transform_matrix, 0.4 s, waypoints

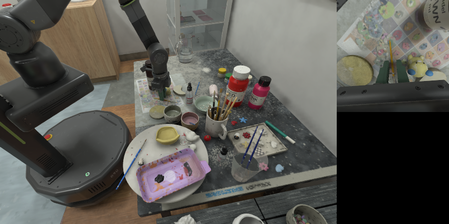R 378 -334 22, 0 0 -100, 97 24 0, 16. Camera -100 -757 548, 54 45 -71, 58 -81 -7
matrix: -0.235 0.972 -0.003 0.378 0.972 0.235 0.004 -0.334 0.005 -0.002 -1.000 0.022; gripper: 0.016

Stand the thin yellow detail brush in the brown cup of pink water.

matrix: -0.235 0.972 -0.002 0.378 0.972 0.235 0.003 -0.334 0.003 -0.001 -1.000 0.011
